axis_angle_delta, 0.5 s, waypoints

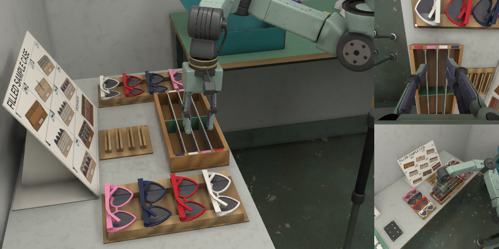R 644 214 109, 8 2 -100, 97 25 8, 43. Base. Camera 583 1171 693, 8 -85 -52, -100 -7 -3

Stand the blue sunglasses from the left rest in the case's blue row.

position: 7.5 19.0 -3.3; rotation: 0.23 -0.97 -0.02 20.2; gripper: 5.0
base: 0.0 0.0 0.0
